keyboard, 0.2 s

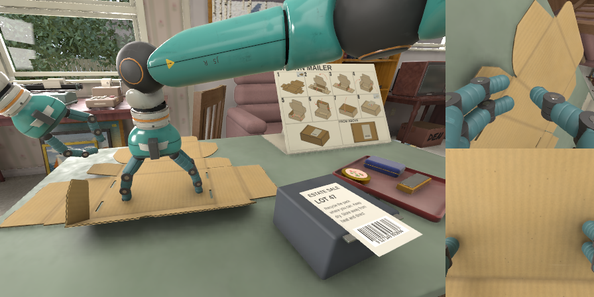R -125 233 335, -3 99 11, 97 0 25, 126, tips 0 -72 145, 12 70 146, -12 72 145. L -322 173 443, 41 74 53, 47 -67 58, 18, tips 0 19 145, 12 -18 147, -12 -13 145. Base. Camera 251, 0 39 92, 100 0 0

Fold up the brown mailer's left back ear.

R> x3 middle 0 -1 1 L> a14 f7 s2 k4 j3 z2 middle 0 -5 1
